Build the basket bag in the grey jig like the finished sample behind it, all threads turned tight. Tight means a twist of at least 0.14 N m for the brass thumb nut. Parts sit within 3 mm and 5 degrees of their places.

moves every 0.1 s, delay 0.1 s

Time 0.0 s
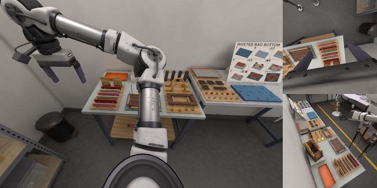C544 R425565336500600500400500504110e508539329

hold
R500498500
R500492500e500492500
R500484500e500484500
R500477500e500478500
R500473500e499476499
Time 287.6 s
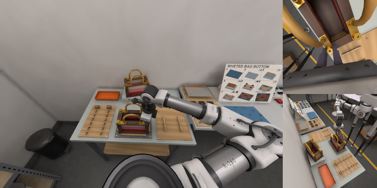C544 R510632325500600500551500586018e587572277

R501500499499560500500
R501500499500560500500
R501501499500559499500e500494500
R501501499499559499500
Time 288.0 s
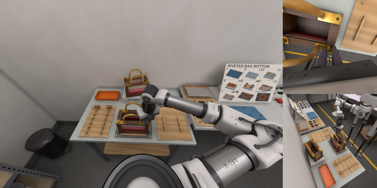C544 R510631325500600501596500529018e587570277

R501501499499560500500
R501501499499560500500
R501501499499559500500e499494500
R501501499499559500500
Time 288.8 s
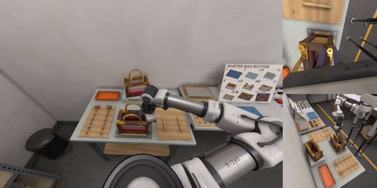C544 R510632325500600500520500402018e586566277

R500501500499512500500
R500500500500480500500
R500500500500455500500e502509500
R500500500500443500500
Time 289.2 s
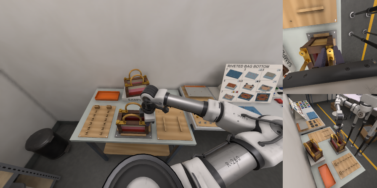C544 R510632325500600500527500404025e586566277

R500500500500441500500
R500499500500440500500
R500500500500440500500
R500500500500441500500
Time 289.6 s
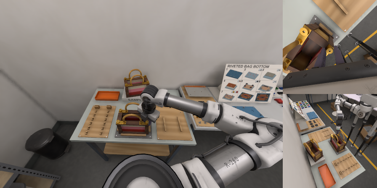C544 R510632325500600500585500447025e586568277

R500500500501441500500
R500500500501440500500e500507500
R500500500500440500500
R500500500500441500500
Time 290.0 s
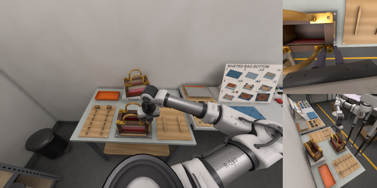C544 R510632325500600500596500527025e587570277

R500500500500441500500
R500500500500441500500
R500499500500440500500e500508501
R500500500500440500500
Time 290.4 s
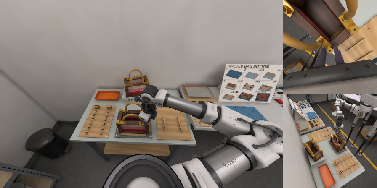C544 R510632325500600500535500594025e587573277

R500500500500440500500
R500500500500441500500
R500500500500441500500
R500500500500441500500
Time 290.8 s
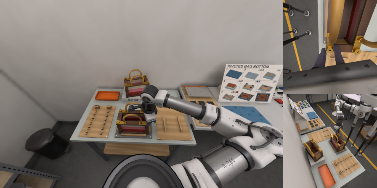C544 R510632325500600500464500593025e587574278

R500500500500441500500
R500500500500440500500e501508500
R500500500500440500500
R500500500500441500500
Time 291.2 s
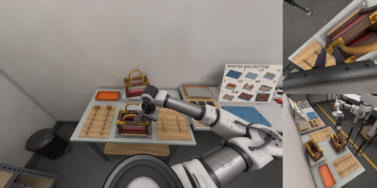C544 R510632325500600500406500535025e587577277

R500500500500441500500
R500500500500440500500
R500500500500444500485e501503500
R500500500500463500500
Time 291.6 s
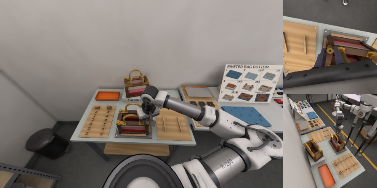C544 R510633325500600500411500454025e587578277

hold
R500499500500497500500
R500500500
hold
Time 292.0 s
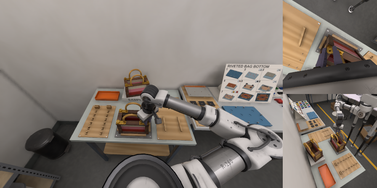C544 R510632325500600500424500435018e587578278

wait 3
R501500500500523500500
R501500500500546500500e500499500
R501500500500559500500
R501500500500560500500
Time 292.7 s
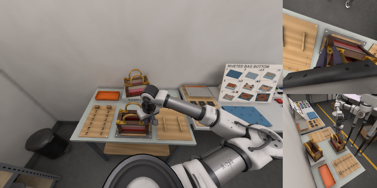C544 R510632325500600500408500461018e587577277

R501500500500560500500
R501500500500560500500e500499501
R501500500500560500500
R501500500500560500500
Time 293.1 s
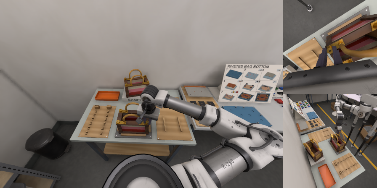C544 R510632325500600500409500542018e587577277

R501500500500560500500
R501500500499561500500
R501500500499561500500
R501500500500560500500
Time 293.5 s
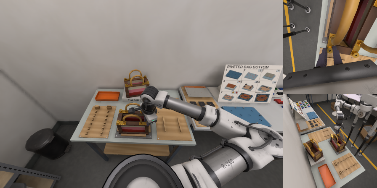C544 R510633325500600500470500596018e587576277

R501500500500560499500
R501500500500560499500
R501501500500560500500
R501501500500560500500e500499499
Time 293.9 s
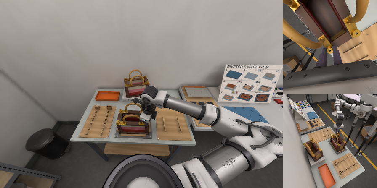C544 R510633325500600500560500580018e587573277

R501501500500560500500
R501501500499560500500
R501501500500560500500
R501501500500560500500
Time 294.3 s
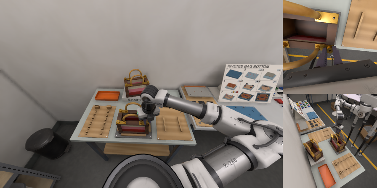C544 R510632325500600500598500520018e587571277

R501501500500560500500e500496499
R501501500499560500500
R501501500499560500500
R501501500500560500500
